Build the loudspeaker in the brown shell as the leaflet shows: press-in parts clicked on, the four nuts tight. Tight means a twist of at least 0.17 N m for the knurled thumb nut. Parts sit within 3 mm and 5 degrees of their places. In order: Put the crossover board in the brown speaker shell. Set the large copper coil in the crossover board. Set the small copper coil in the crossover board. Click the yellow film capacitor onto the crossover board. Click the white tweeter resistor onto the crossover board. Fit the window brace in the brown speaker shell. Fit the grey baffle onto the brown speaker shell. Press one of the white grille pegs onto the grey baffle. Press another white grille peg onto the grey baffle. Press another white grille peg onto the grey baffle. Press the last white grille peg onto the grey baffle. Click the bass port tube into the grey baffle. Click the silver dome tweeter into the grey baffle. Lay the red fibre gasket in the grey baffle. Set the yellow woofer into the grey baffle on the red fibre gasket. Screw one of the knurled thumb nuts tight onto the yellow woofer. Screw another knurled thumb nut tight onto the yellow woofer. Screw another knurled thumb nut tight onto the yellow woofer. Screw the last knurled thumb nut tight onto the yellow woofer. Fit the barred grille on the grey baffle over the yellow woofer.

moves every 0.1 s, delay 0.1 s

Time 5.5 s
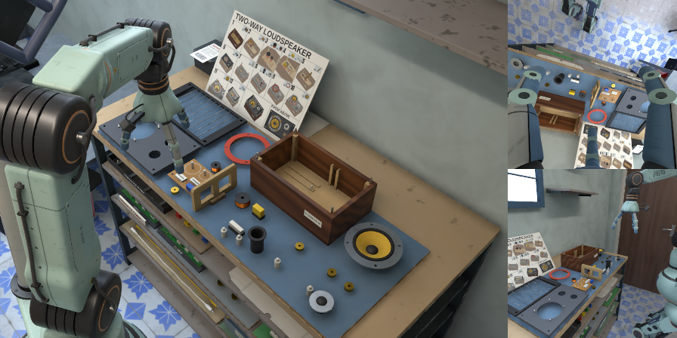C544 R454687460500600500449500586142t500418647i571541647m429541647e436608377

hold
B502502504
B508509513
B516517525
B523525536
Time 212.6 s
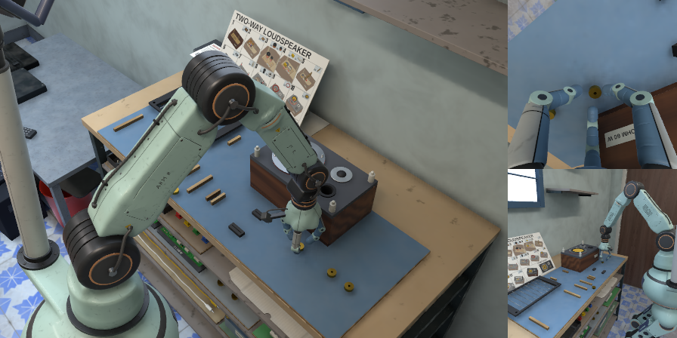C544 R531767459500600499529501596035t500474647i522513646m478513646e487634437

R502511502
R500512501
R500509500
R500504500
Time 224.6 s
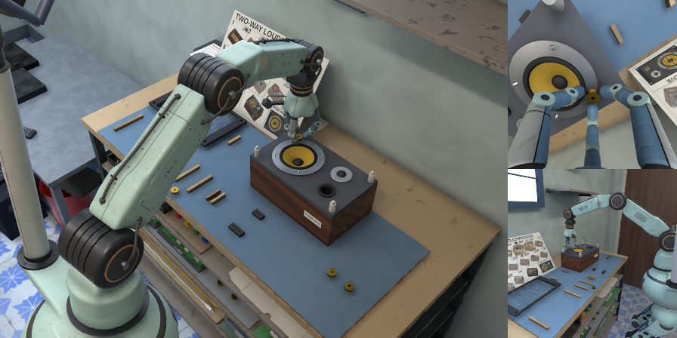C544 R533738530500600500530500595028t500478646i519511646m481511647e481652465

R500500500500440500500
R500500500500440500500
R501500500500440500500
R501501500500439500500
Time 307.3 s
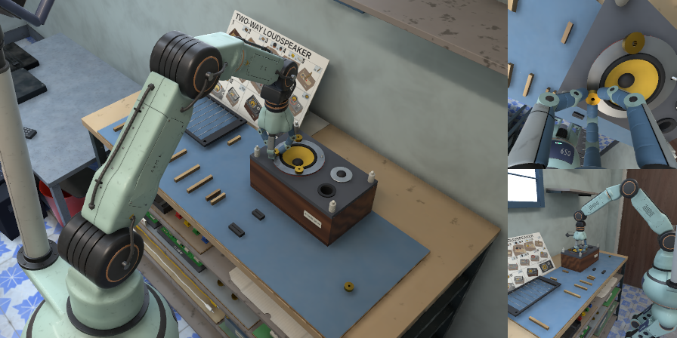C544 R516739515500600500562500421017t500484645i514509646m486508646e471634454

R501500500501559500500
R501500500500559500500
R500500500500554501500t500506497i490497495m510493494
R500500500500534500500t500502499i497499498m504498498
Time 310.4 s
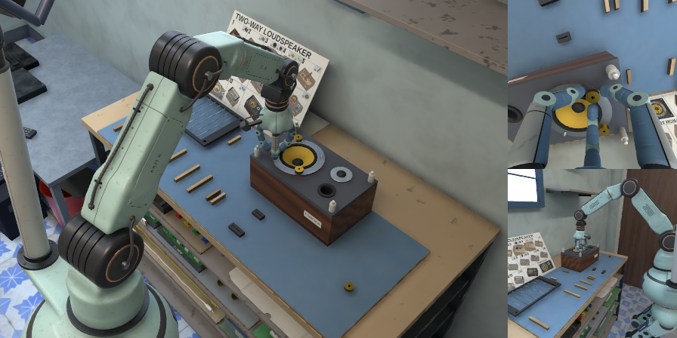C544 R516738515500600501493499600028t500478647i519511647m481511646e471634454

R500500500500440499500
R500500500500439500500
R500501500500440500500
R501502501500440499500
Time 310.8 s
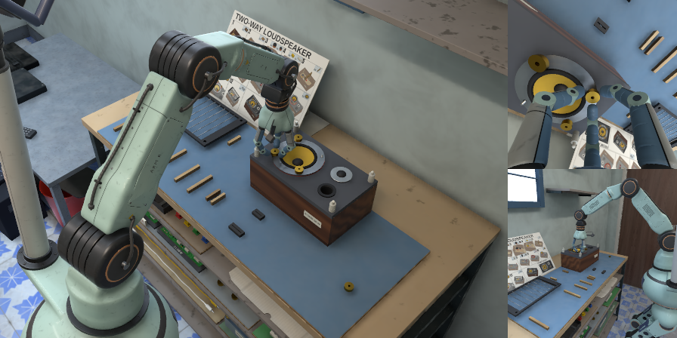C544 R516738515500600501418500557028t500478647i519511647m481511646e471634454

R500502501500440499500
R500502501500440500500t500505500i496498500m504498500
R500502500500440500500
R500502500500443499500t500505500i496498500m504498500
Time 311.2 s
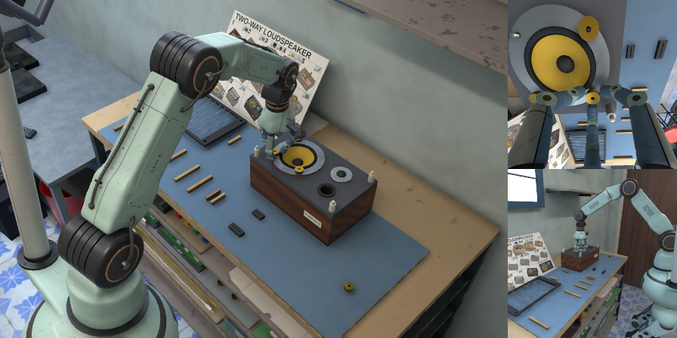C544 R516739515500600501404500472024t500481647i518510647m483510646e472634454

R500501500500464499500t500505500i495498500m504497500
R500500500500487500500t500500499i495498500m499500500
Rt500503498i496497498m504498498
Rt500507496i492494495m510496495
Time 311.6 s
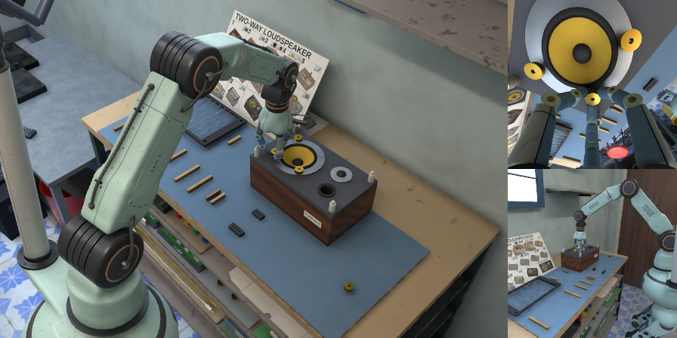C544 R516739515500600501425501434019t500483647i515509648m483508647e472634454

R500500500500505500500t500509496i492494494m512496494
R500500500500525500500t500508497i492494495m511496495
R500500500500547500500t500507497
R500499499500558500500t500507497i490494495
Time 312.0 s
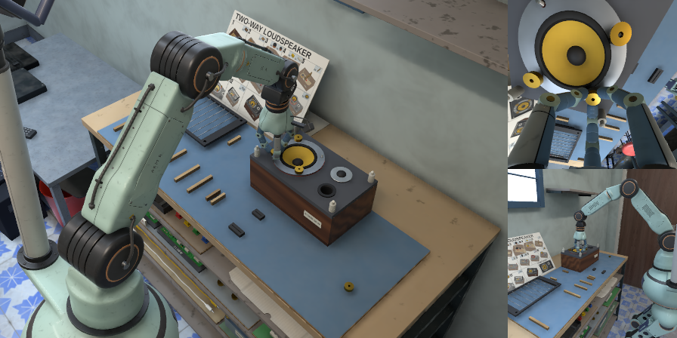C544 R516740515500600501411501455017t500484646i515508646m485509646e472634454

R500499499500560500500t500508497i488494494m511494495
R500500499500561501500t500510496i487493493m512493494
R499500499500561501500i486493492m513493493
R499499499500560500500t500510495
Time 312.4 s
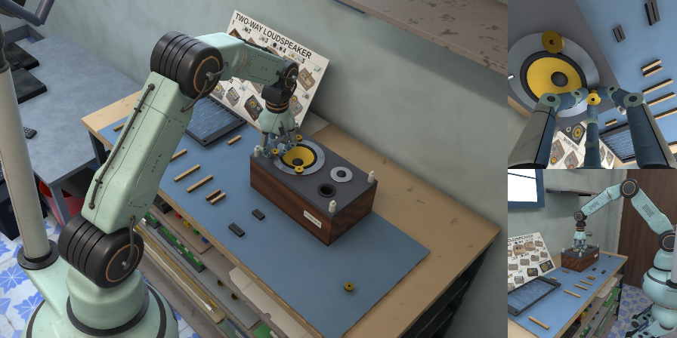C544 R517740515500600501409500542017t500485646i515508646m486508646e472634454

R499499499500560500500
R499500499500560500500
R499500500500560501500
R499499500500561501500
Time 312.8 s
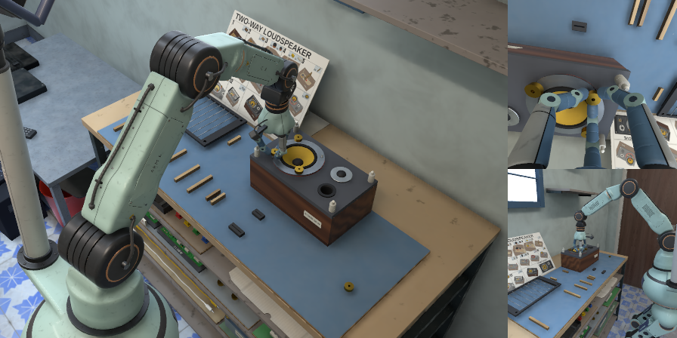C544 R516740515501600500475500597016t500485646i515508646m486509646e471634454

R499499500500561500500
R499499501500560500500
R499499501501560500500
R499499501501560500500
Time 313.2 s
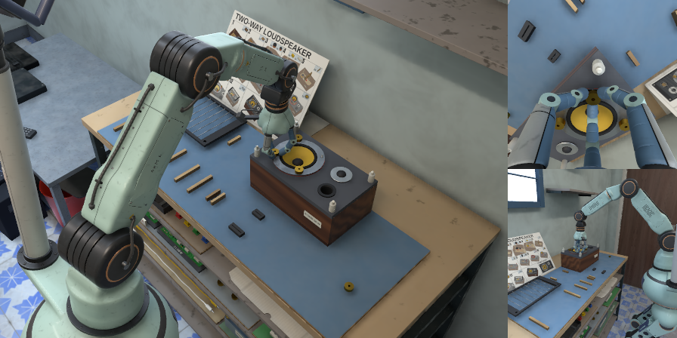C544 R516740515500600500560500580017t500485646i515508646m486508646e471634454

R499499501500561500500
R500500501500560501500
R500500501501560500500
R500499501501560500500
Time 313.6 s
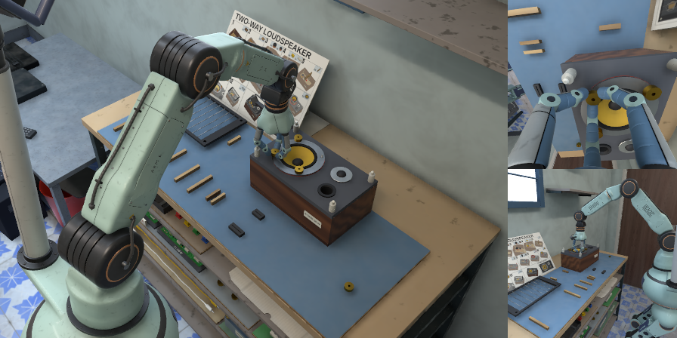C544 R516740515500600500600500502016t500485646i515508646m486508646e471634454

R500499501500560500500
R501500501500560500500
R501499501500561500500
R501499500500561500500
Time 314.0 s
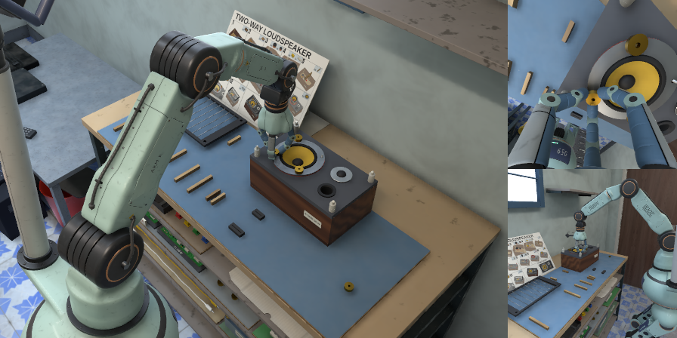C544 R516740515501600500573500431016t500485646i515508646m486509646e471634455

R501500500500560500500
R501499500500560500500
R501499500501557500500t500507497i489495495m509495495
R501499499500535500500t500502499i496498498m503498498
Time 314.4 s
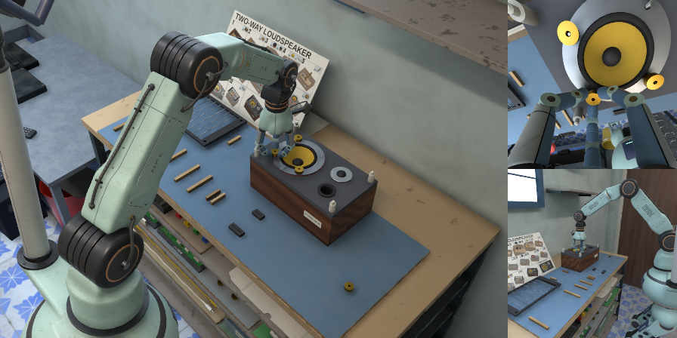C544 R516740515500600500481500402017t500485646i515508646m486509646e472635455

R500499499500513500500t500499500i501500500m499500500
R500500500t500497500i503502500m498502500
Rt500497500i503502500m497502500
hold
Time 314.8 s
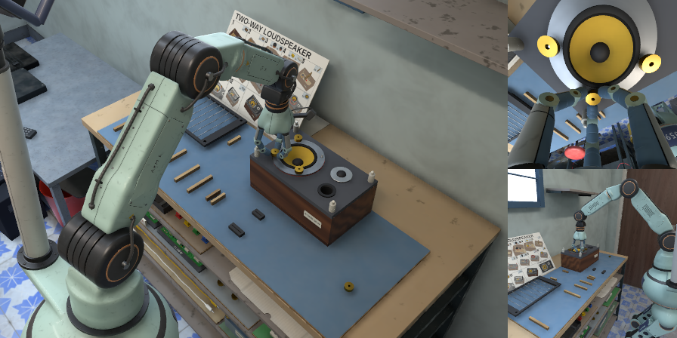C544 R516740515501600501460501408022t500482646i517509646m483510646e472634454

Rt500498500m499501500
Rt500498500
Rt500498500m499500500
hold
Rt500499500
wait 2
R500497500500475500500
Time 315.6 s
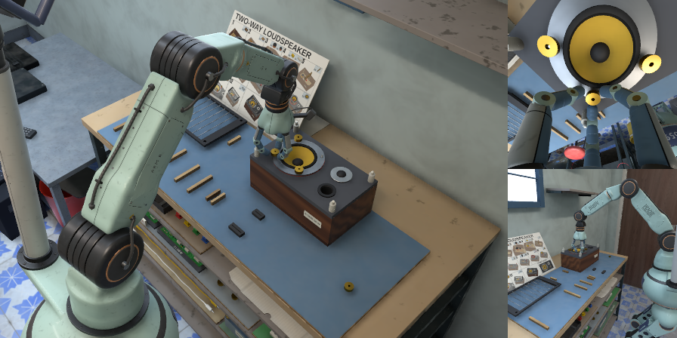C544 R516740515501600501461501408027t500478646i519510646m481511646e472634455

R500495500500450500500
R499496500500441500500
R499499500500441500500
R499500500500440500500
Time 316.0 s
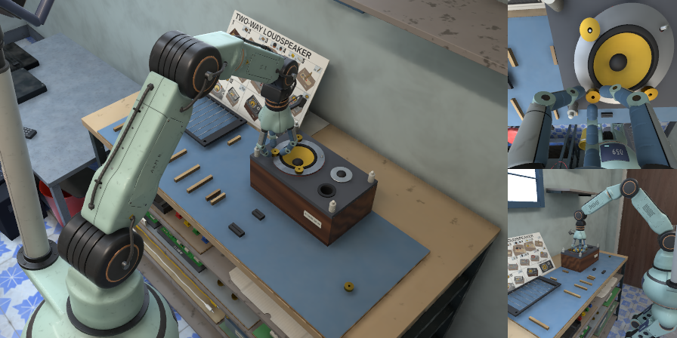C544 R516738515500600501528501404027t500478646i519510646m481511646e471634454

R500500500500440499500
R500500499500440499500
R500500499500440500500
R500500499500439500500
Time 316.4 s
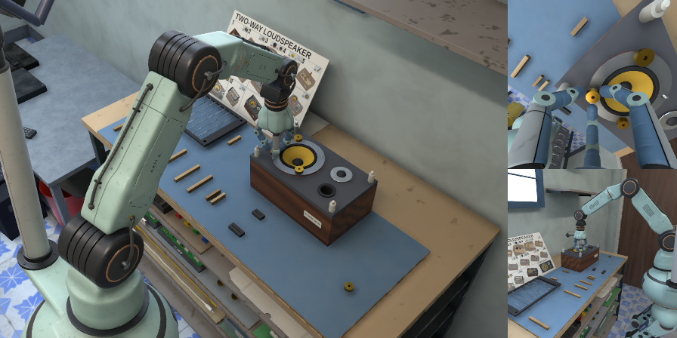C544 R516738515501600501593500462027t500478646i519510646m481511646e471634454

R500500500500440500500
R500500500500439500500
R500500499500440499500
R500500499500439499500
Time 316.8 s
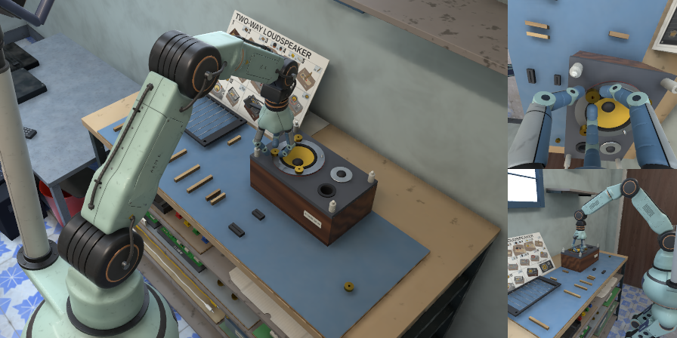C544 R516738515500600501592500539027t500478646i519510646m481511646e471634454

R500500499499440500500
R500500500499440500500
R501500500500441500500
R501500500500440500500
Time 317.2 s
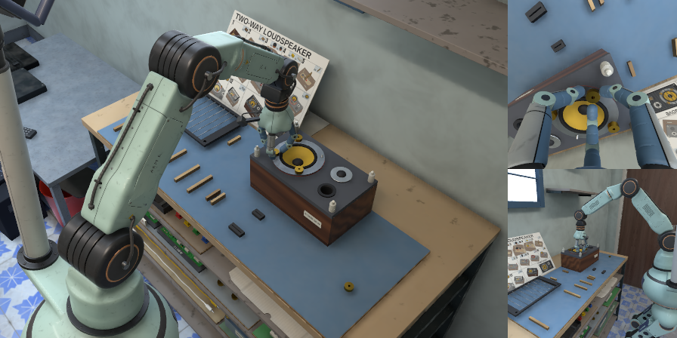C544 R516738515500600500516500599027t500478646i519510646m481511646e471634454

R501500500500439499500
R500500500500440499500
R500500500500440500500
R500501501500440500500
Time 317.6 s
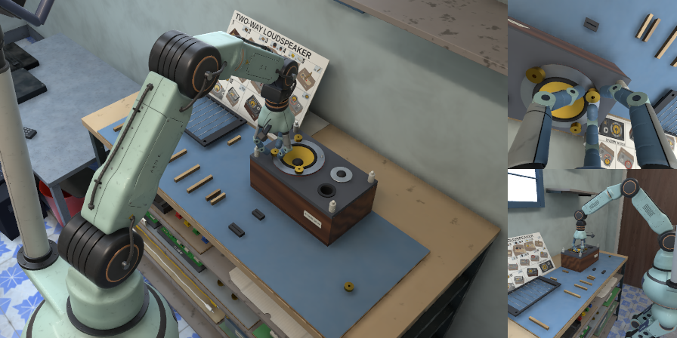C544 R516738515501600501433500574027t500478646i519510646m481511646e471634454

R501502501500440500500
R501502500500440499500
R500503500500439499500t500505500i496498500m504498500
R499502501500439500500
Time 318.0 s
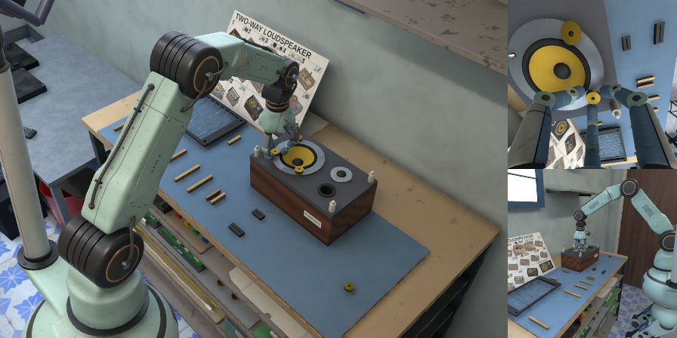C544 R517739515500600501400501494027t500478646i519510646m481511646e471634454

R500502501500445500500t500505500i496498500
R500501500500465499500t500505500i496498500m504498500
Rt500505500i500499500m500501500
R500500500500498500500t500502499i496497498m504498498
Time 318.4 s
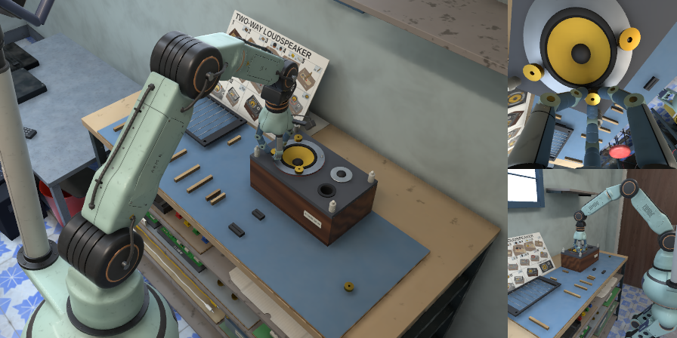C544 R516739515501600500424501435019t500484647i515510647m484509647e472634454

Rt500506496i491493495m509495495
Rt500510494i486491492m514492492
R500500500500504500500
R500500500500525500500t500510495
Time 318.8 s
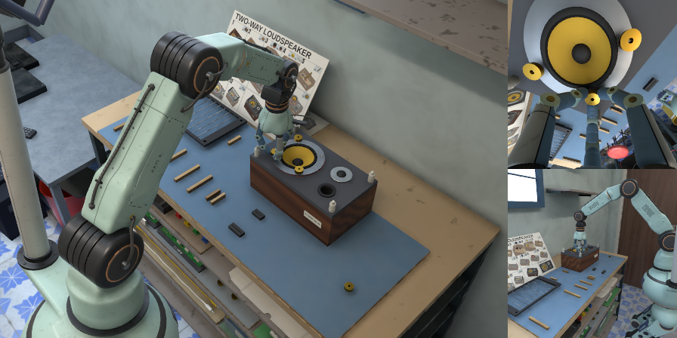C544 R516740515500600500424501435017t500484646i514509646m485509646e472634454

R500499500500547500500i488491493m512492494
R500499500500557500500
R500499499501560500500
R500500499501560500500
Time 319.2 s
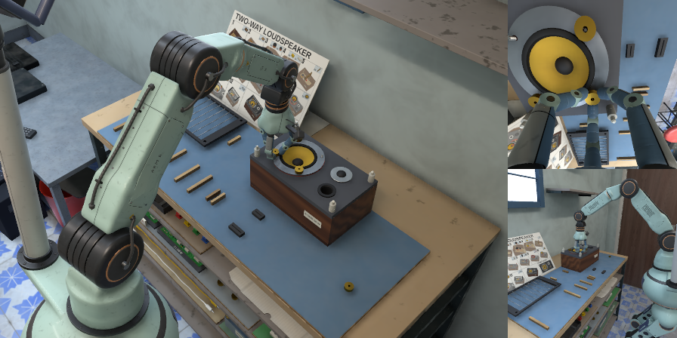C544 R516740515501600500400501498017t500484646i514509646m486509646e472634455

R500500499500560501500
R500499499500561501500
R500500499500560501500
R500500499500560500500
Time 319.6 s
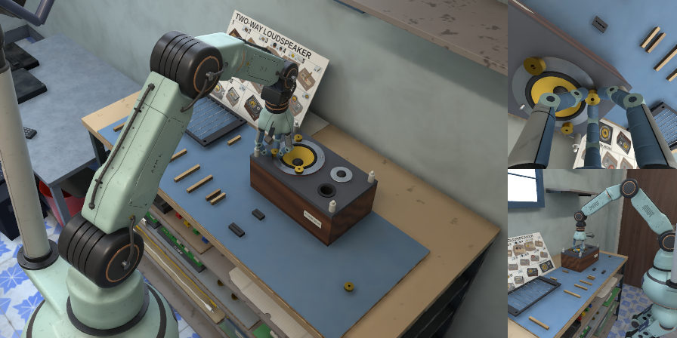C544 R516740515500600501436500577017t500484646i514509646m486509646e471634454

R499499499500561500500i487492493m511490493
R499499500500561500500
R499500500500561501500
R499500499500559501500
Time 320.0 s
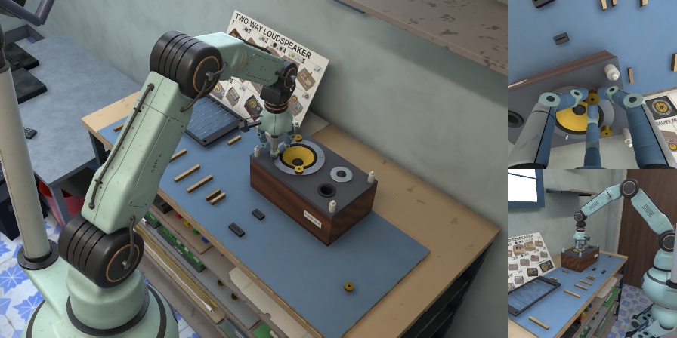C544 R516740515501600500520500598017t500484646i514509646m485509646e471634454

R499499499500560500500
R499499500500560500500
R499500500501561500500
R499500500501560500500
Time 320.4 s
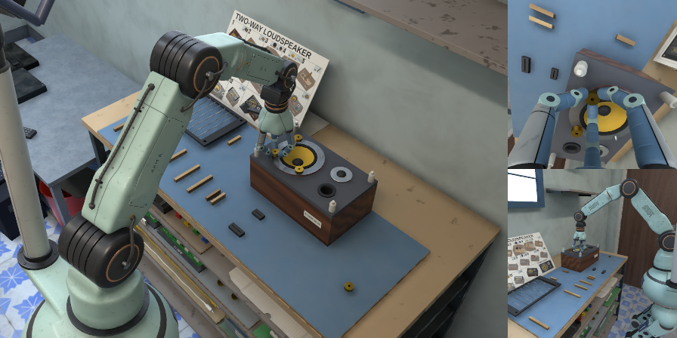C544 R516740515501600500589499546017t500484646i514509646m485509646e471634454

R499499500500561501500
R499499500500560501500
R500500501500560500500
R500499501500561500500
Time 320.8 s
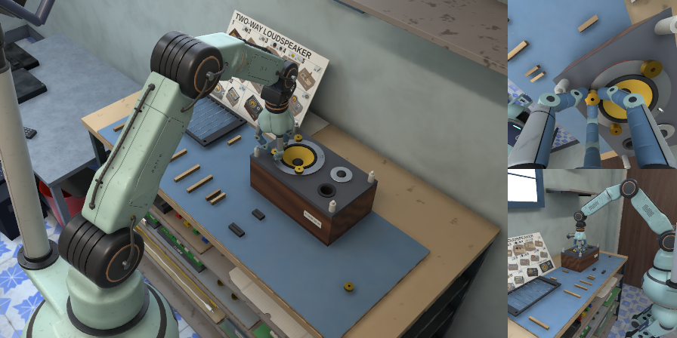C544 R516740515500600500591500459017t500484646i514509646m486509646e471634454

R500499501500560500500
R500500501501560500500
R500499501501560500500
R500499500500560500500
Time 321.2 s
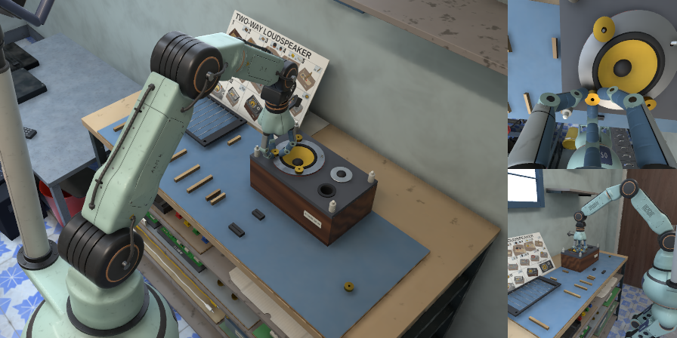C544 R516740515501600501525501403017t500484646i514509646m486509646e472635455

R500500500500557500500t500508497i491493495m508492495
R500499501500536500500t500503499i497498499m503497499
R500499501500513500500t500499500i501501500m499501500
Rt500497500i502502500m497502500
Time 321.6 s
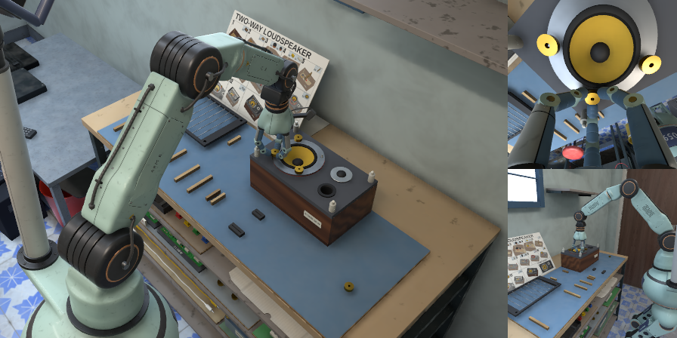C544 R516740515501600500461500408018t500484646i515509647m485509646e472634455

Rt500496499i502502499m497501499
hold
Rm499500500
Rt500499500i502500500
Rt500499501m499500501
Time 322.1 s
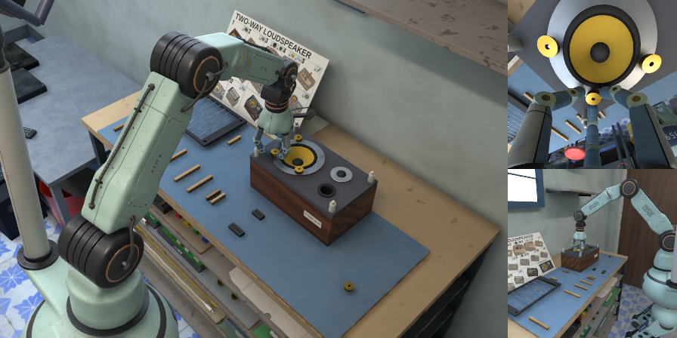C544 R516740515501600500460501408026t500479646i518511646m482511646e471635455

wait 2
R500497500500475500500
R500495500500450500500
R500496500500441500500
R499499500500440500500
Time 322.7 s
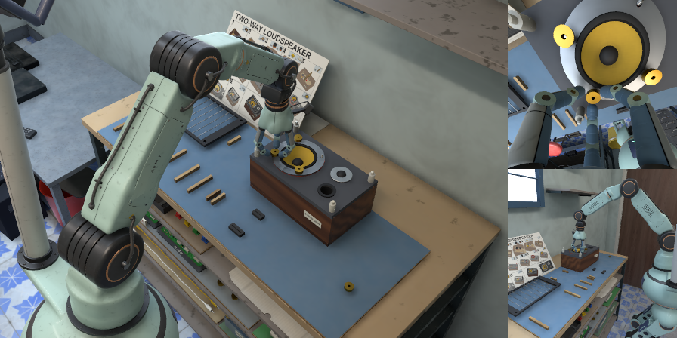C544 R516739515501600500495500400027t500479647i519511646m481511647e471634454

R499500500500439500500
R499500499500439500500
R500500499500440500500
R500500500500441500500
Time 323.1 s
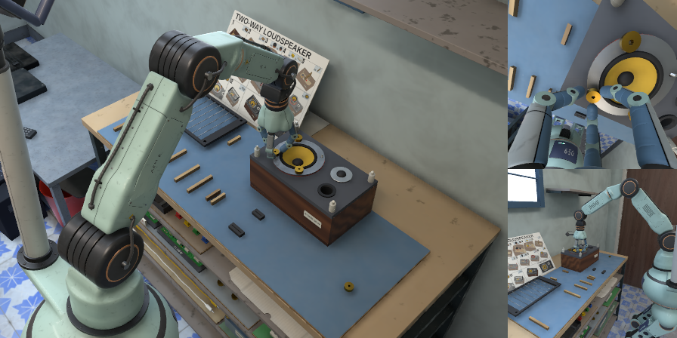C544 R516738515500600501575500434027t500479647i519511646m481511647e471634454

R500500500500440499500
R500500499500439499500
R500500499500439500500
R500500499500439500500
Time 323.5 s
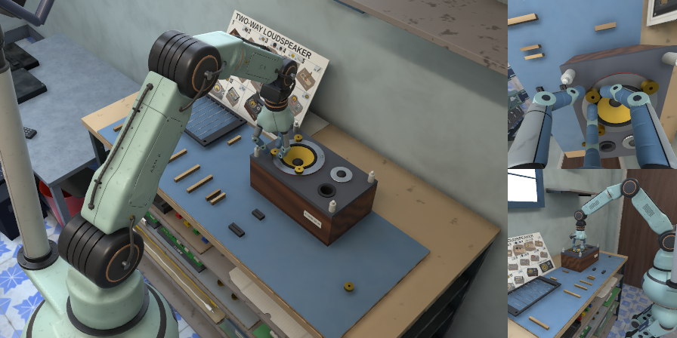C544 R516738515501600501599499517027t500479647i519511646m481511647e471633454

R500500500500440500500
R500500500499440499500
R501500499499440499500
R501500499500440500500
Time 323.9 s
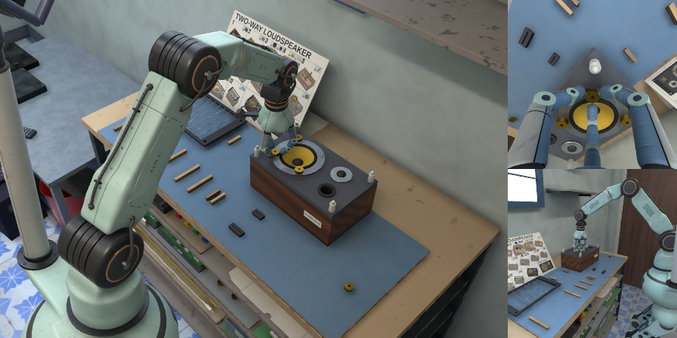C544 R516738515501600501548499588027t500479647i519511646m481511647e471634454

R501500500500440500500
R500500500500440500500
R500500500500439500500
R501500500500440499500
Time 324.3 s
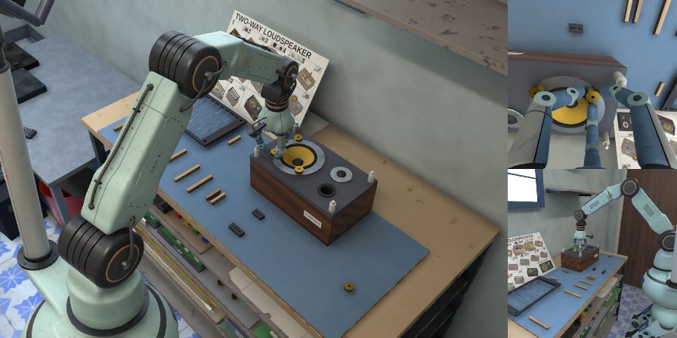C544 R516738515500600501461499592027t500479647i519511646m481511647e471634454

R501501501500440499500
R500502501500440499500
R500503501500440500500
R500503500499439500500t500505500i496498500m504498500
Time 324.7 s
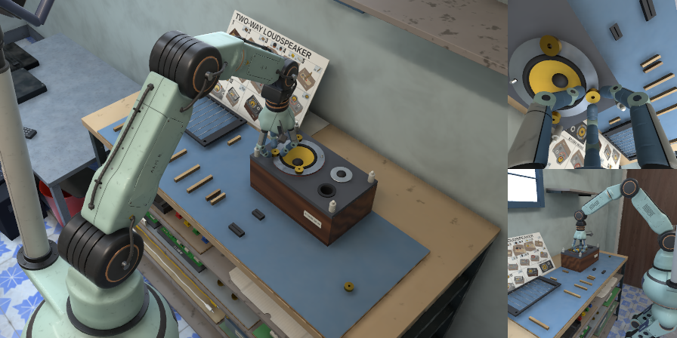C544 R516739515501600501404500528027t500479647i519511646m481511647e471634454

R500502500500440499500
R500502501500444499500t500505500i496497500m505498500
R500501500500464500500t500505500i496497500m501500500
R500500500500487500500t500502499i498498499m503498499
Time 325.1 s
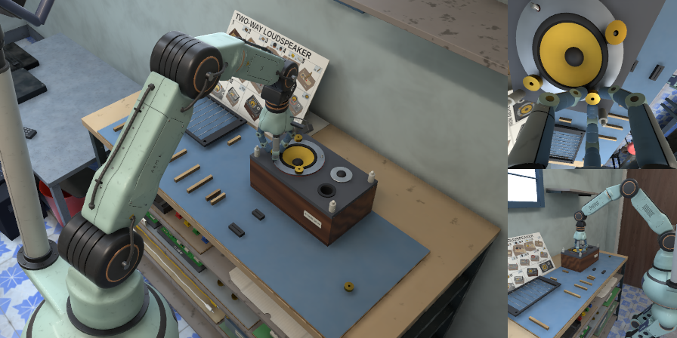C544 R516740515501600500418501443020t500483647i516510647m484509647e472634454

R500500500t500506497i493496496m509495496
Rt500509495i489493494m513493493
R500500500500505500500t500507496i492495495m511495494
R500500500500525500500i492496496m510495495
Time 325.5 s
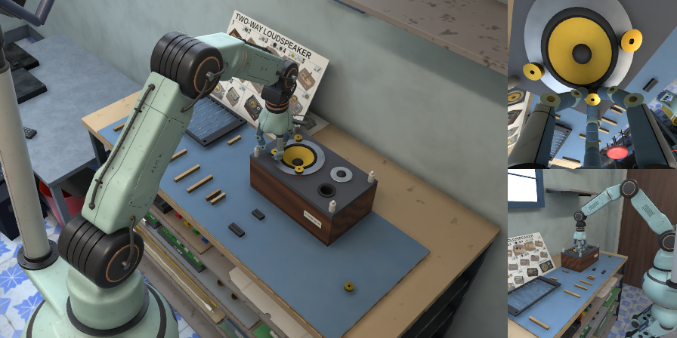C544 R517740515501600500425501434017t500484646i514508646m485508647e472634455

R500500500500547500500
R500499499500558500500t500507497i490497496m509493495
R500499499500561501500t500508497i488496495m511492494
R500500499501561501500t500509496i487495494m512491493
